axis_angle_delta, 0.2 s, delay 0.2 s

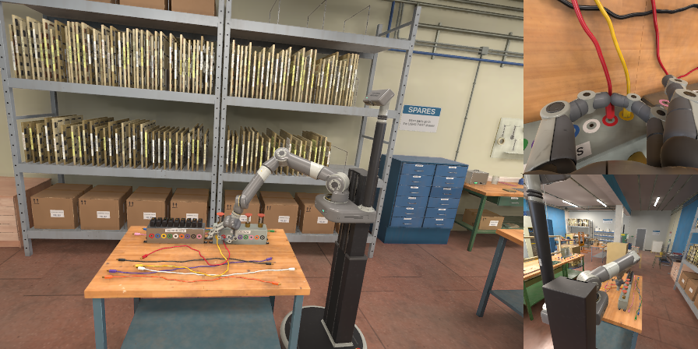R 726 -90 58, 37 1 -93, 92 -9 37, 0, tips 0 -13 159, 30 95 177, 0 9 161, -30 94 177. Base. Camera 831 1587 925, -18 -95 -24, -98 16 8

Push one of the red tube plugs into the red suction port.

position: 0.1 -1.9 0.2; rotation: -0.55 -0.07 0.83 3.6; thumb: 0.0 1.5 -1.0; index: 0.0 0.0 0.0; middle: 0.0 -2.4 -1.7; ring: 0.0 0.0 0.0
base: 0.0 0.0 0.0
